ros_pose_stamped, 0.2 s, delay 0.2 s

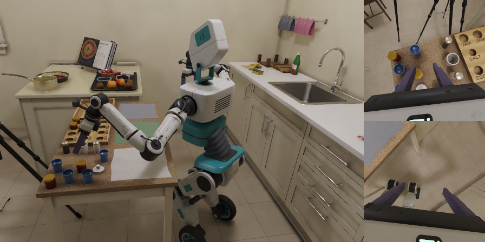R 362 -250 140, 0 0 -100, 0 -100 0, 128. L 273 692 110, 34 30 -89, 67 -74 1, 58. Base. Camera -699 1171 744, 56 -71 -44, -77 -63 4
right_pose: {position: {x: 0.3622, y: -0.2503, z: 0.1401}, orientation: {x: -1.000, y: 0.000, z: 0.000, w: 0.000}}
right_gripper: {position: 0.1280}
left_pose: {position: {x: 0.2734, y: 0.6917, z: 0.1103}, orientation: {x: -0.908, y: -0.348, z: -0.218, w: 0.081}}
left_gripper: {position: 0.0584}
base: {forward: 0.0000, left: 0.0000, turn_left: 0.000}

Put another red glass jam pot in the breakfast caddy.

right_pose: {position: {x: 0.3622, y: -0.2501, z: 0.1399}, orientation: {x: -1.000, y: 0.000, z: 0.000, w: 0.000}}
left_pose: {position: {x: 0.2435, y: 0.7068, z: 0.0957}, orientation: {x: -0.904, y: -0.358, z: -0.218, w: 0.085}}
left_gripper: {position: 0.0556}
